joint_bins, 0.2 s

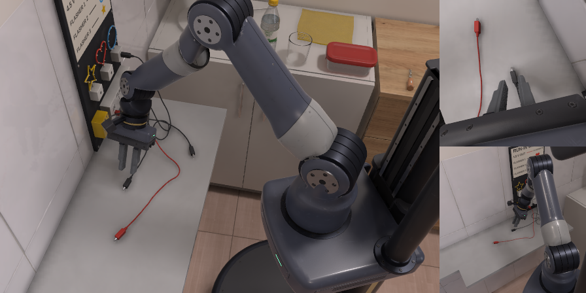R joints 44 53 83 32 52 -121, 466 -257 59, 25 35 -90, 82 -57 1, 22. Torso joints 545. Base. Camera 458 490 990, -20 -62 -76, -97 25 4

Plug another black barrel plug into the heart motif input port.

126 135 128 132 121 125 52 128 128 128 128
